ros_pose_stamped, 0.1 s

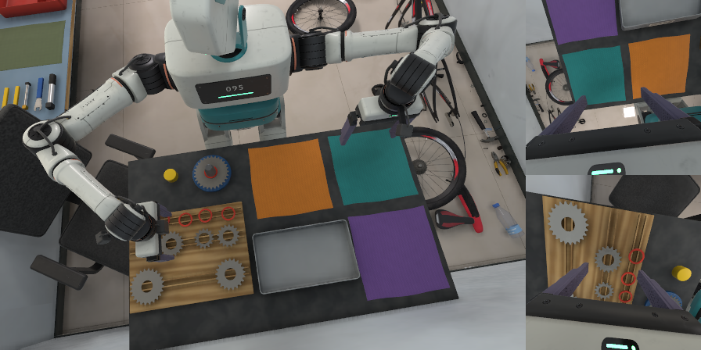R 491 -260 80, -1 0 -100, -100 -1 1, 116. L 329 339 218, 0 0 -100, 0 -100 0, 128. Base. Camera 635 23 939, -32 2 -95, 15 99 -3
right_pose: {position: {x: 0.4910, y: -0.2602, z: 0.0797}, orientation: {x: 0.710, y: -0.705, z: -0.004, w: 0.001}}
right_gripper: {position: 0.1161}
left_pose: {position: {x: 0.3293, y: 0.3393, z: 0.2175}, orientation: {x: 1.000, y: 0.000, z: 0.000, w: 0.000}}
left_gripper: {position: 0.1280}
base: {forward: 0.0000, left: 0.0000, turn_left: 0.000}

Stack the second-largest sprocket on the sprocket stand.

right_pose: {position: {x: 0.5291, y: -0.2843, z: 0.0758}, orientation: {x: 0.709, y: -0.705, z: 0.000, w: -0.001}}
left_pose: {position: {x: 0.3292, y: 0.3393, z: 0.2176}, orientation: {x: 1.000, y: 0.000, z: 0.000, w: 0.000}}
base: {forward: -0.0001, left: 0.0000, turn_left: 0.000}
